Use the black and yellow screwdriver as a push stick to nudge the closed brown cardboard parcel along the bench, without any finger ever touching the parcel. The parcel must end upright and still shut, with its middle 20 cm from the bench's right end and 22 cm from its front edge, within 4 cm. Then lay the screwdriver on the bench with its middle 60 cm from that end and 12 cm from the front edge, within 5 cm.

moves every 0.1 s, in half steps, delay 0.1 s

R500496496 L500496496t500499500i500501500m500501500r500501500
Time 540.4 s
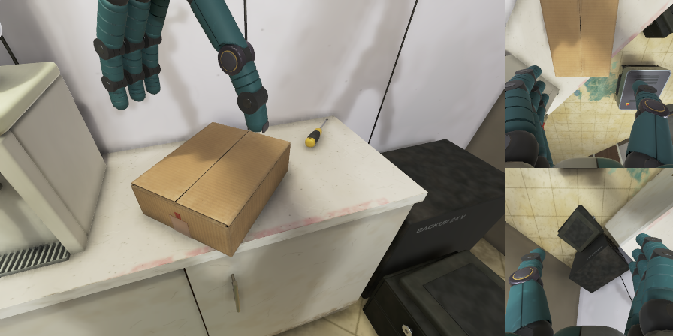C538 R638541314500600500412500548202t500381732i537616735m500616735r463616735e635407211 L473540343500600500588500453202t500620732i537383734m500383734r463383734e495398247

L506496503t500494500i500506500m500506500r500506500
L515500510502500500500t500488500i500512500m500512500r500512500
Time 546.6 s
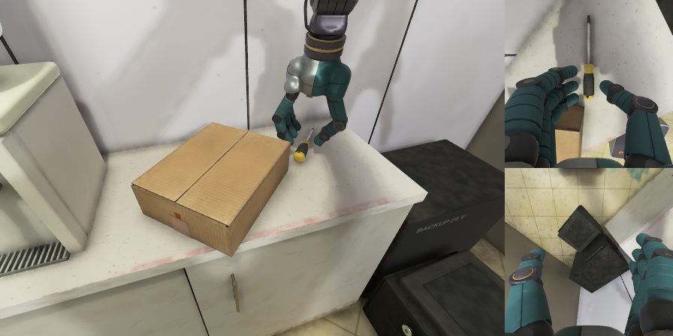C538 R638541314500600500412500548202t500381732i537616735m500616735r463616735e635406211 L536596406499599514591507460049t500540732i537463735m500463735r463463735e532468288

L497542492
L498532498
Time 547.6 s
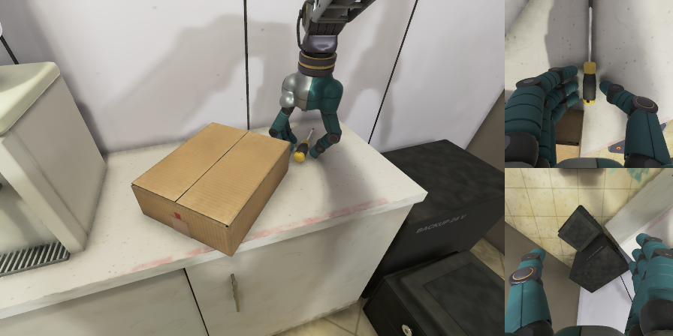C538 R638540314500600500412500548202t500381732i537616735m500616735r463616735e635407211 L535606405499600510592504461048t500540732i537463735m500463735r463463735e531486290

Lt500497500i500503500m500503500r500503500
Lt500495500i500505500m500505500r500505500
Li500505500m500505500r500505500
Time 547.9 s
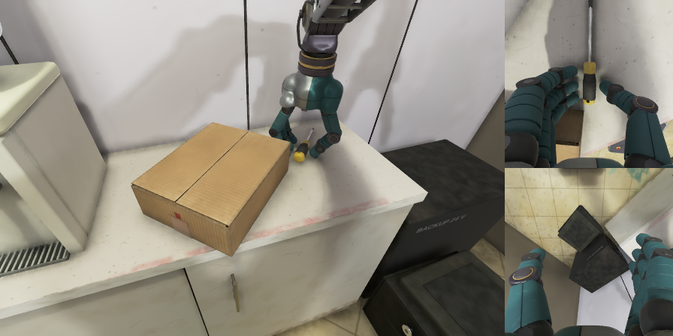C538 R638540314500600500412500548202t500381732i537616735m500616735r463616735e635406211 L535606405499600510592504461048t500540732i537463735m500463735r463463735e531486290

Lt500495500i500505500m500505500r500505500
Lt500495500i500505500m500505500r500505500
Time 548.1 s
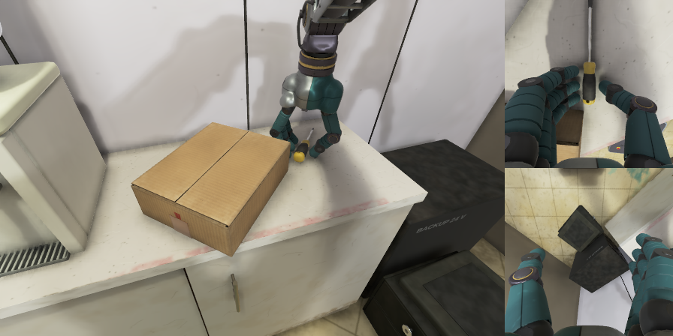C538 R638540314500600500412500548202t500381732i537616735m500616735r463616735e635406211 L535606405499600510592504461042t500537732i537467735m500467735r463466735e532486290

Lt500495500i500505500m500505500r500505500
Lt500495500i500505500m500505500r500505500
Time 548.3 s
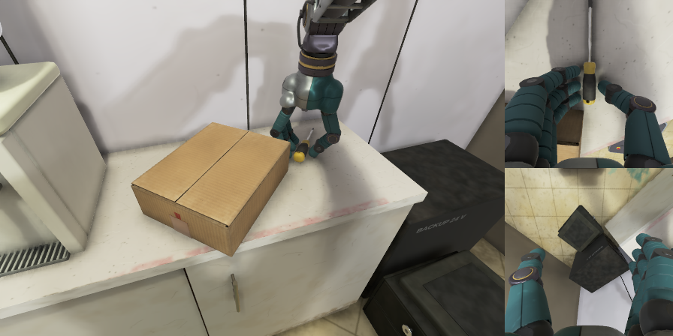C538 R638540314500600500412500548202t500381732i537616735m500616735r463616735e635406211 L535606405499600510592505461035t500534732i537471735m500471735r463470735e532486290

Lt500495500i500505500m500505500r500505500
Lt500495500i500505500m500505500r500505500
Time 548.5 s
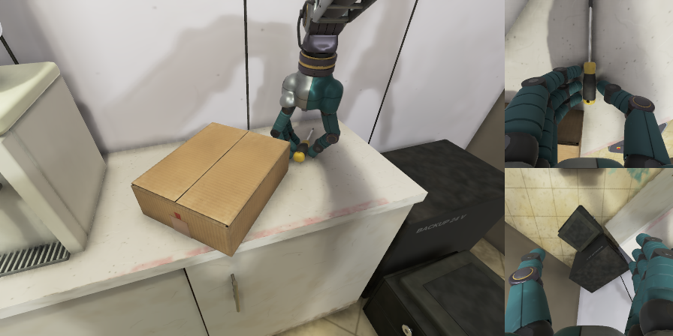C538 R638540314500600500412500548202t500381732i537616735m500616735r463616735e635406211 L535606405499600510592505461032t500533732i537473735m500473735r463471735e532486290

Lt500500499i500505500m500500499r500505500
Lt500501500i500505500m500500499r500505500
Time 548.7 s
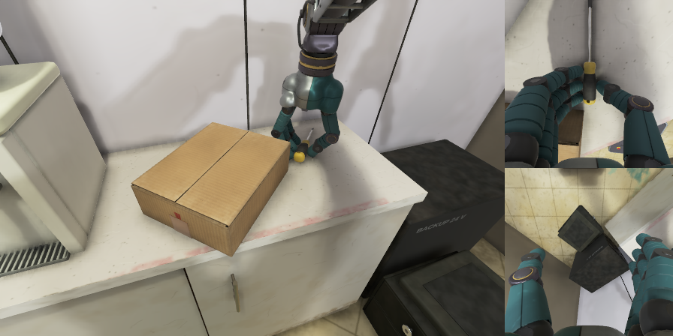C538 R638540314500600500412500548202t500381732i537616735m500616735r463616735e635406211 L535605405499600510592505461029t500531732i537476735m500474735r463475735e532486290

Li500505500r500505500
Li500505500r500505500
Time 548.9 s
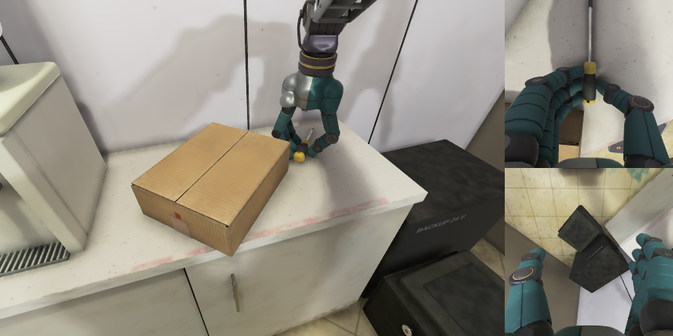C538 R638540314500600500412500548202t500381732i537616735m500616735r463616735e635406211 L535606406499600510592505461031t500533732i537479735m500473734r463477735e532486290

Li500500499r500506500
Lt500495499i500503499m500502500r500502499
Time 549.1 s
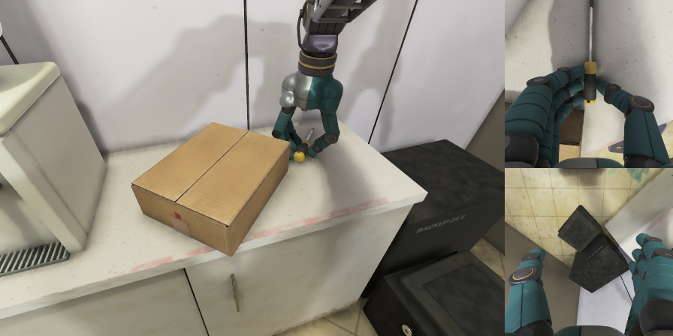C538 R638540314500600500412500548202t500381732i537616735m500616735r463616735e635406211 L535605406499600510592505461031t500533732i537480735m500473734r463479735e532486290

Lt500485495i500508497m500507498r500506497
Lt500476490i500513495m500511496r500511495
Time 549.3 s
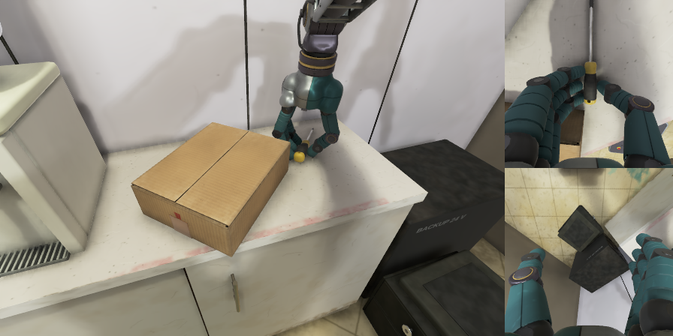C538 R638540314500600500412500548202t500381732i537616735m500616735r463616735e635406211 L535605406499600510592505461030t500533732i537480735m500474734r463480735e532486290

L499502494t500474490i500514495m500512496r500513495
L499498494i500514495
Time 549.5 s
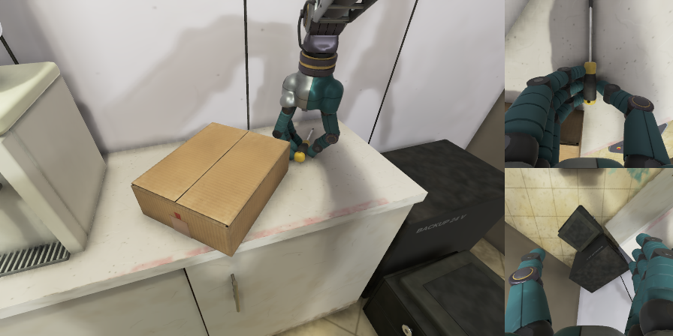C538 R638540314500600500412500548202t500381732i537616735m500616735r463616735e635406211 L535606406499600510592505461027t500531731i537481734m500475734r463480734e532486290

L501490494
L503476494
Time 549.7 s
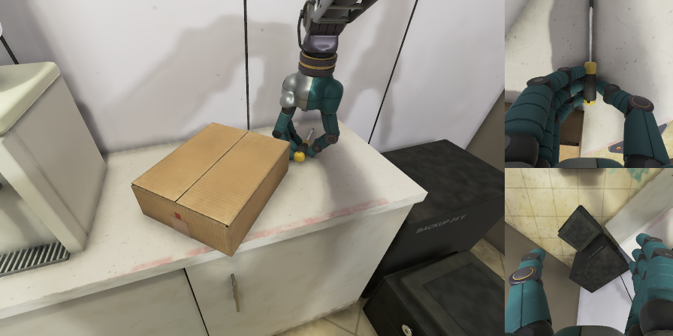C538 R638540314500600500412500548202t500381732i537616735m500616735r463616735e635406211 L535606406499600510592505461026t500530731i537481734m500476734r463480734e532485290

L513458493
L525442495
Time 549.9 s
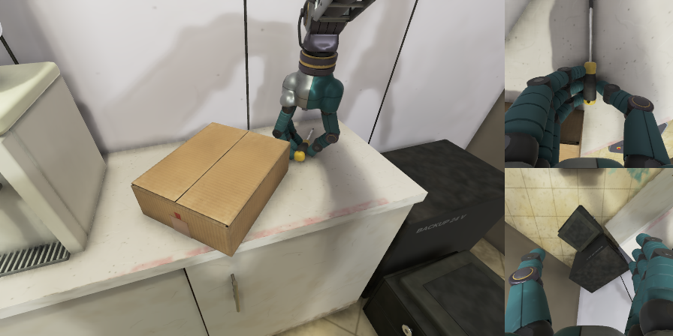C538 R638541314500600500412500548202t500381732i537616735m500616735r463616735e635406211 L535604406499600510592505461026t500530731i537481734m500476734r463480734e532481290

L533434493
L533438493
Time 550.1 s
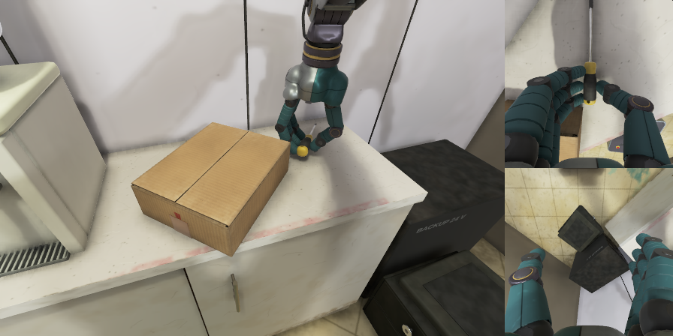C538 R638540314500600500412500548202t500381732i537616735m500616735r463616735e635406211 L537599406499599510592505461026t500530731i537481734m500476734r463480734e533478289

L525452495
L519468494
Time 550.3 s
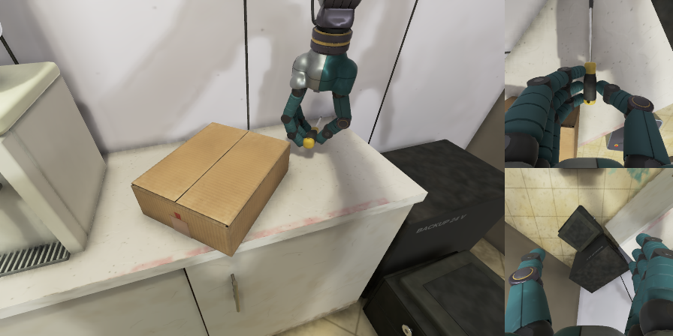C538 R638540314500600500412500548202t500381732i537616735m500616735r463616735e635406211 L542591406498599510592506461026t500530731i537481734m500476734r463480734e536472289

L509482495
hold
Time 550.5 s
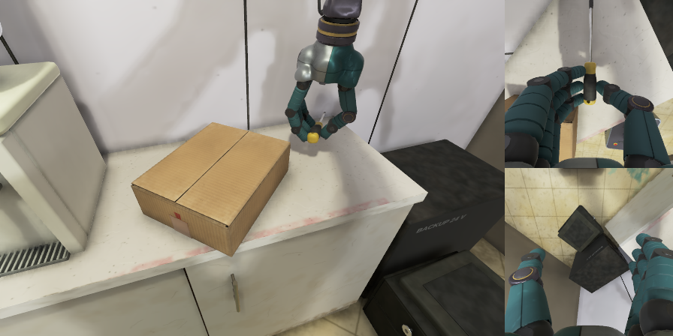C538 R638540314500600500412500548202t500381732i537616735m500616735r463616735e635406211 L543589406498599510592506461026t500530731i537481734m500476734r463480734e536472289

hold
hold
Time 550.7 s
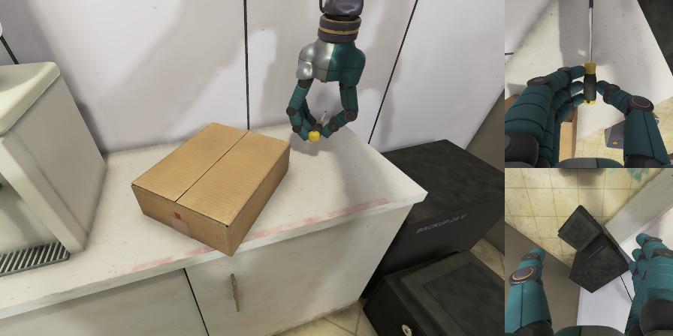C538 R638540314500600500412500548202t500381732i537616735m500616735r463616735e635406211 L543589406498600510592505461026t500530731i537481734m500476734r463480734e536472289

L501494494
L499488492
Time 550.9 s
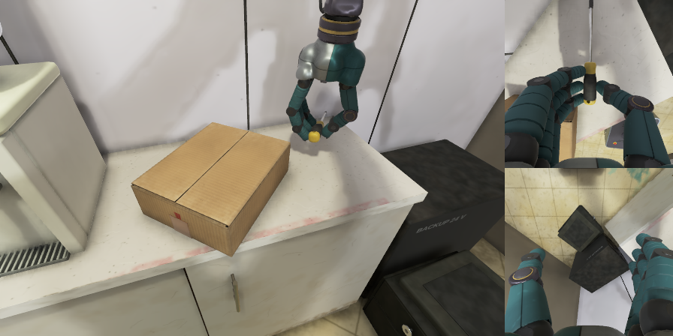C538 R638540314500600500412500548202t500381732i537616735m500616735r463616735e635406211 L543589406498600510592505461026t500530731i537481734m500476734r463480734e536473289

L495478489
L491460487
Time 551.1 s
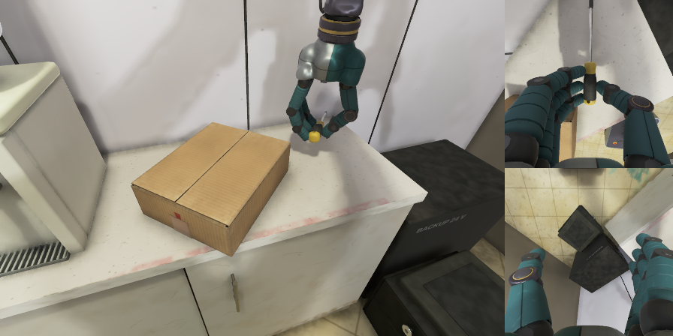C538 R638540314500600500412500548202t500381732i537616735m500616735r463616735e635406211 L543589405498600510592505461026t500530731i537481734m500476734r463480734e536471289

L488442483
L484424478500498500500
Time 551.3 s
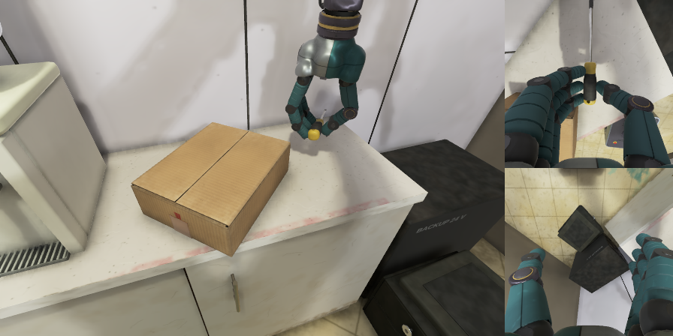C538 R638540314500600500412500548202t500381732i537616735m500616735r463616735e635406211 L542585405498599510592505461026t500530731i537481734m500476734r463480734e536466288

L477412471500496500500e479432488
L470406465
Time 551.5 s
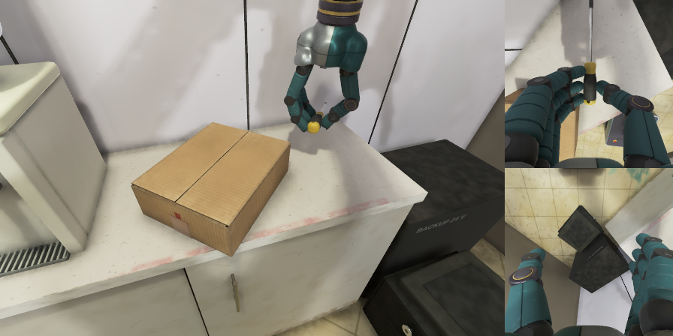C538 R638540314500600500412500548202t500381732i537616735m500616735r463616735e635406211 L541578403499599511592506461026t500530731i537481734m500476734r463480734e534457286

L460406458498496500500
L453414449496494500500
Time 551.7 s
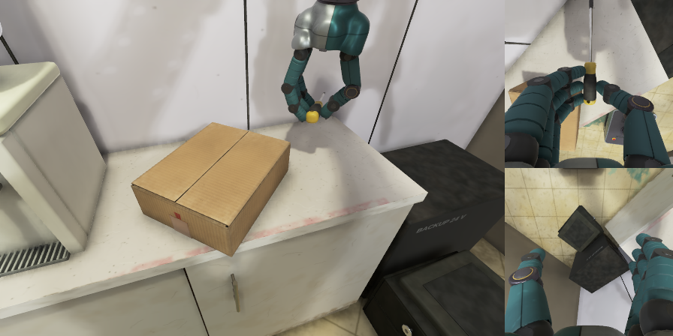C538 R638540314500600500412500548202t500381732i537616735m500616735r463616735e635406211 L537568399498599512592506462026t500530731i537481734m500476734r463480734e531445283

L446422444496494500500
L440432437496492500500
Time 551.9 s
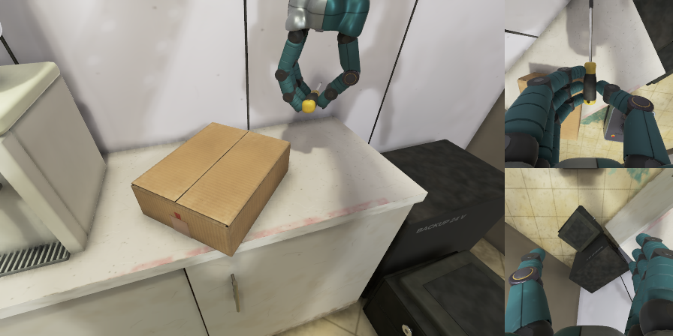C538 R638540314500600499412500548202t500381732i537616735m500616735r463616735e635407211 L532559394498599512593506464026t500530731i537481734m500476734r463480734e528434278

L437440433496490500500
L433452428496490502500
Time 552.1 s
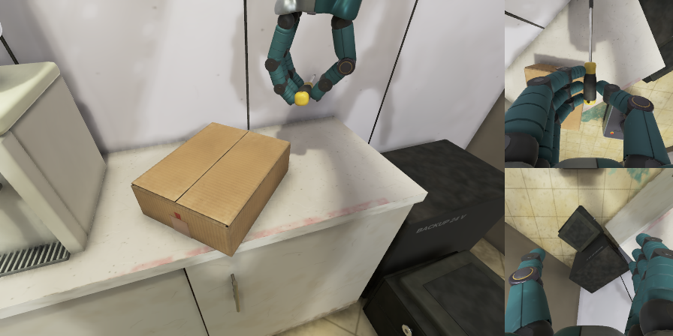C538 R638540314500600499412500548202t500381732i537616735m500616735r463616735e635407211 L526552388498599512594505467026t500530731i537481734m500476734r463480734e524423273

L427462428496490502500
L428472426496488502500
